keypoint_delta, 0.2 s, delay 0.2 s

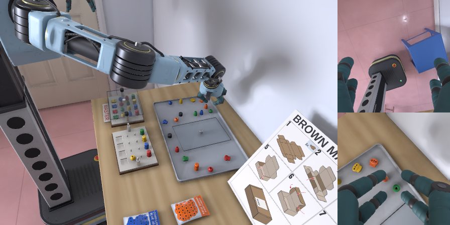R 180 582 775, 18 87 47, 93 1 -37, 21, tips 19 -19 131, 19 18 131, -19 19 131, -19 -19 131. L -463 413 1332, 0 100 0, 100 0 7, 112, tips 19 66 131, 19 -66 131, -19 -66 131, -19 66 131. Base. Camera 660, 1 65 76, 100 -1 0

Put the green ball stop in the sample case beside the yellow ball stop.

R504518508515500496505499495i500500500m500501500r500499500 L500500500 B500500500
